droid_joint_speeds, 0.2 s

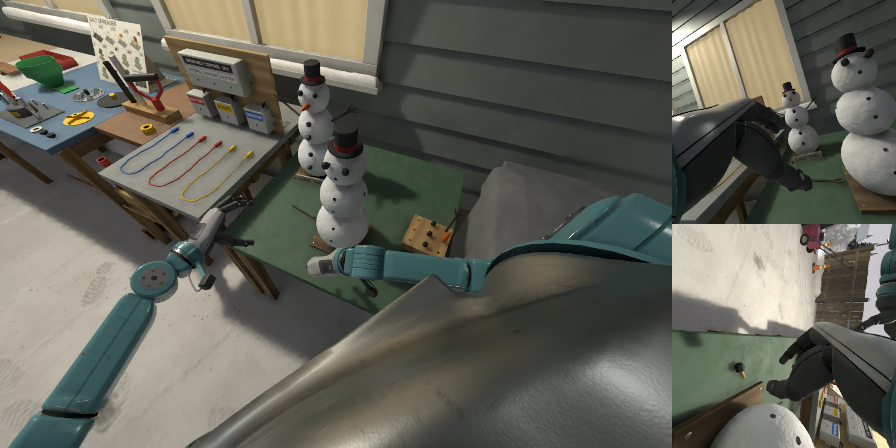R joints 2 38 -41 118 2 -45 -26, 390 -171 101, 56 -30 -77, 36 93 -9, 19, tips 15 23 124, 15 71 125, 6 44 74. L joints 36 22 -50 85 97 -18 -36, 521 -37 239, 15 -74 -65, -67 40 -62, 85, tips 15 3 125, 21 -97 125, 4 -96 125. Torso joints 355. Base. Head -33 54. Camera 113 -40 702, 49 -32 -81, -55 -84 0

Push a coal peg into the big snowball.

[0.14, 0.14, -0.23, -0.73, 0.58, 0.96, -0.12, 0.81, 0.000, 0.000, 0.000, 0.000, 0.000, 0.000, 0.000, 0.000, 0.000, 0.00, 0.00, 0.00, 0.00, 0.00, 0.00, 0.00, 0.11, 0.000, 0.000, 0.000, 0.000, 0.000, 0.000, 0.000, 0.000, 0.000, 0.000, 0.000, 0.000, 0.00, 0.00, 0.00]
